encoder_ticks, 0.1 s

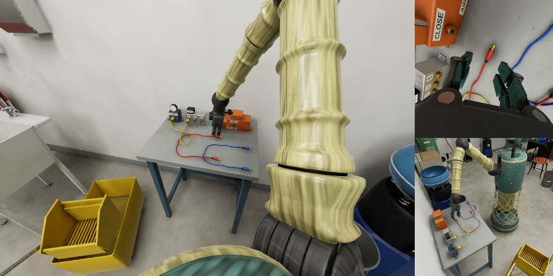R joints 149 30 -19 109 -44 -19 136, 671 -590 79, 25 -15 -96, -74 61 -28, 56. Torso joints 619. Base. Head -40 39. Camera 116 -56 629, 60 -50 -63, -64 -77 0
3746,2386,1837,3292,1548,1833,3593,56,619,0,0,2048,1594,2492

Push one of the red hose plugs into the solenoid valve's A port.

3747,2384,1827,3298,1553,1833,3629,56,619,0,0,2048,1594,2492
